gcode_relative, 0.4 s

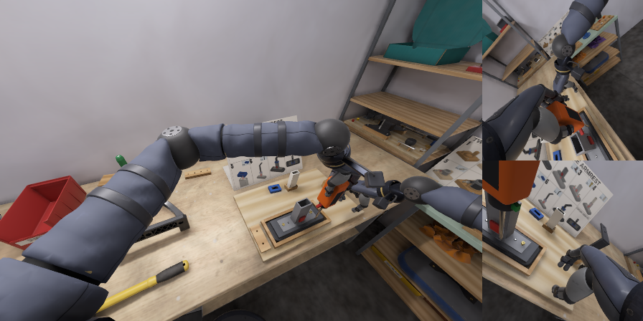R 537 -349 120, 0 0 -100, 86 50 0, 38, tips 15 20 124, 24 73 126, 6 74 125, -10 40 66, -21 39 60. L 461 -224 276, 1 1 -100, -46 89 0, 36, tips 16 -20 125, 21 -71 126, 4 -70 125, -12 -70 121, -28 -67 109. Base. Head 7 41. Camera 134 11 647, 75 10 -66, 13 -99 0

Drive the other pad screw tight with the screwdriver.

T1 G91 G1 X0.0 Y0.0 Z0.0 A0.0 B0.0 C0.0 S37.8
T2 G91 G1 X43.4 Y-3.7 Z-17.7 A-0.2 B-0.3 C-7.0 S20.3
